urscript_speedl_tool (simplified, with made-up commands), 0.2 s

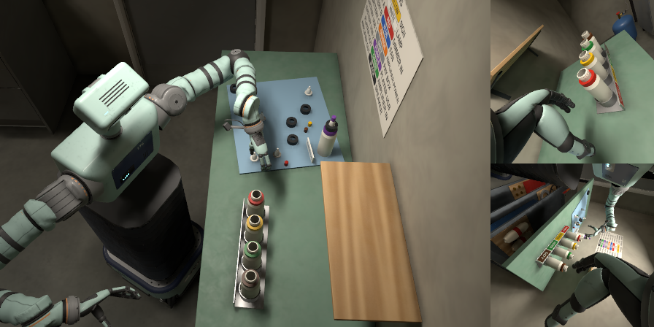R -305 1058 240, 76 53 -37, 43 0 90, 81, tips 13 -10 103, 18 89 104, 3 90 105. L 49 1121 760, 0 100 0, -53 0 85, 66, tips 13 0 104, 20 -78 105, 5 -78 105. Base. Camera 1306, 0 83 55, 100 0 0

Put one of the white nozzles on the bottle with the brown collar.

right: speedl(in_tool([0.000, 0.000, 0.000, 0.00, 0.00, 0.00]), a=5)
right: rq_move(0)
right: set_thumb([0.000, 0.000, 0.000])
right: set_index([0.000, 0.000, 0.000])
right: set_middle([0.000, 0.000, 0.000])
left: speedl(in_tool([-0.098, 0.140, 0.143, -0.03, 0.02, 0.07]), a=5)
left: rq_move(45)
left: set_thumb([0.000, 0.000, 0.000])
left: set_index([0.000, 0.000, 0.000])
left: set_middle([0.000, 0.000, 0.000])
set_base([0.000, 0.000, 0.00])
